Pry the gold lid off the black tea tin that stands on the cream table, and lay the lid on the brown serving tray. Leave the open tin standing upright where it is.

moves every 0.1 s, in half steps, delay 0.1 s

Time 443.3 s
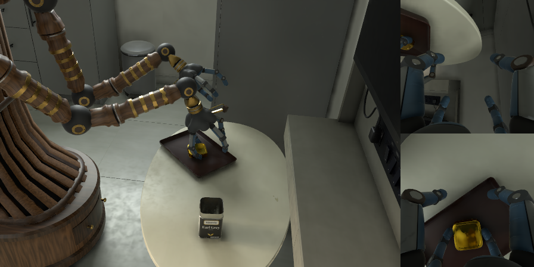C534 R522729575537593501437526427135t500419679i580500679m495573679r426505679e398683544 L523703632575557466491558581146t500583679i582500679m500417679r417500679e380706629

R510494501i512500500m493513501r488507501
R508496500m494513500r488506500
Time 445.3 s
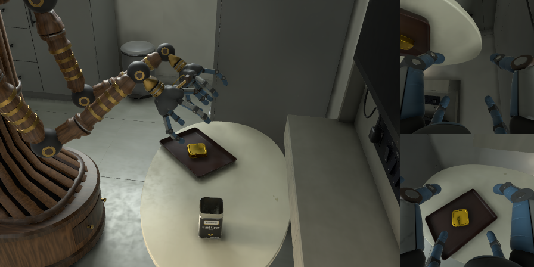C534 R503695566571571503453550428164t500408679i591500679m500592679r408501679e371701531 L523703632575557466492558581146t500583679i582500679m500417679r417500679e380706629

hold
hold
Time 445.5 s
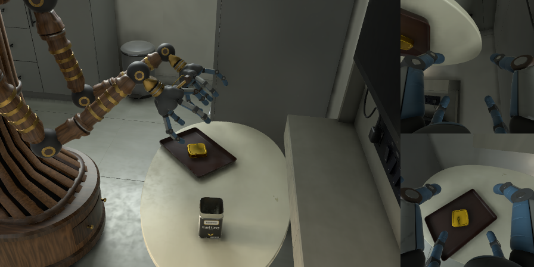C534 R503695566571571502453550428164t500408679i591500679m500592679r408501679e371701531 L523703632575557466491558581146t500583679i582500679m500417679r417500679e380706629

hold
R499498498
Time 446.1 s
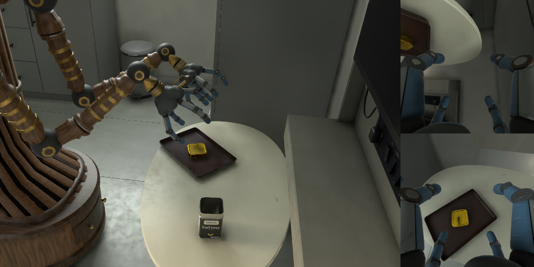C534 R503695566571571502453550428164t500408679i591500679m500592679r408501679e371701531 L523703632575557466491558581146t500583679i582500679m500417679r417500679e380706629

done
